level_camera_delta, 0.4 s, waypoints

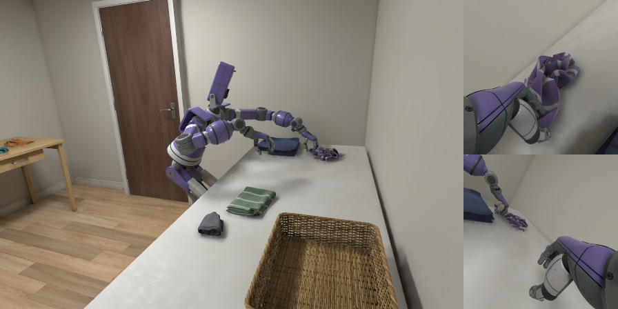R 165 455 1502, 25 97 4, 95 -26 16, 46, tips 14 16 125, 21 78 125, 4 78 125, -13 78 122. L 539 596 1932, 5 100 -3, -85 6 53, 27, tips 15 -22 124, 21 -65 126, 4 -65 125, -13 -63 122. Base. Camera 1393, -1 30 95, 100 5 0

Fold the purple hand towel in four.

R500500500500500500501t500500500i500500500m500500500r500500500 L501502499500500500485t500491500i500509500m500507500r500508500 B500500500
